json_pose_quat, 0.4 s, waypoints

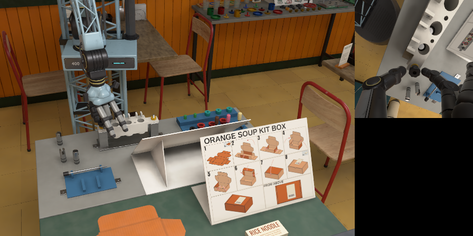R 532 81 927, 0 0 -100, 78 63 0, 37, tips 0 -32 176, 30 124 157, 0 29 178, -30 125 157. Base. Camera 1815 248 1786, -83 10 -55, 9 99 3
{"arm": {"position": [0.532, 0.081, 0.927], "rotation": [0.002, 0.430, 0.903, -0.001], "gripper": 0.037, "thumb": [0.000, -0.032, 0.176], "index": [0.030, 0.124, 0.157], "middle": [0.000, 0.029, 0.178], "ring": [-0.030, 0.125, 0.157]}, "base": [0.000, 0.000, 0.000]}

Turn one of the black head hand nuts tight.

{"arm": {"position": [0.533, 0.082, 0.927], "rotation": [0.002, 0.139, 0.990, 0.001], "gripper": 0.028, "thumb": [0.000, -0.027, 0.176], "middle": [0.000, 0.024, 0.178], "ring": [-0.030, 0.124, 0.158]}}
